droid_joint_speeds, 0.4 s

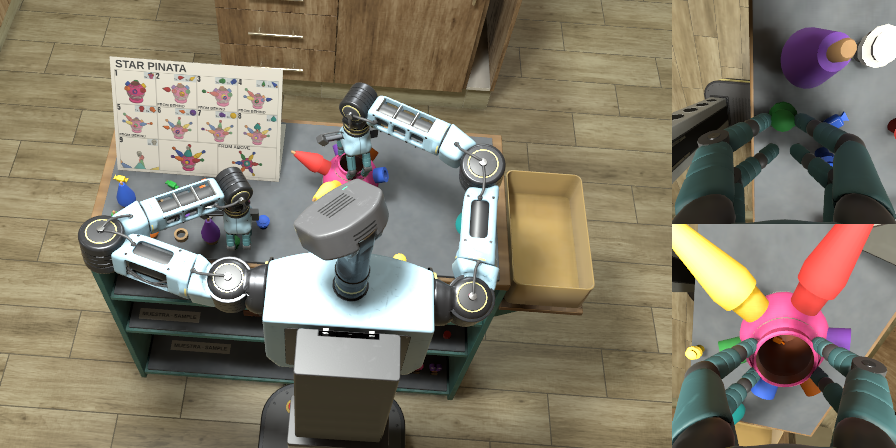R joints 108 11 -98 77 -72 90 -134, 489 4 1031, 1 0 -100, 95 32 1, 53, tips 18 -34 130, 19 36 131, -19 36 131, -19 -34 130. L joints 101 81 -108 138 -95 83 62, 329 263 910, 0 -1 -100, 100 7 0, 22, tips 19 18 130, 19 -20 130, -19 -13 129, -19 15 129. Torso joints 675. Base. Camera -635 45 2566, 53 -1 -85, 5 -100 4

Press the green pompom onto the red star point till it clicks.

[0.00, 0.00, 0.00, 0.00, 0.00, 0.00, 0.00, 0.66, 0.000, 0.000, 0.000, 0.000, 0.000, 0.000, 0.000, 0.000, 0.000, 0.000, -0.001, 0.002, 0.16, 0.08, 0.24, -0.17, 0.45, 0.07, -0.29, 0.95, 0.000, 0.000, 0.000, 0.000, -0.003, 0.002, 0.000, -0.003, 0.003, 0.000, 0.005, 0.002, 0.000, 0.000, 0.000, 0.000]
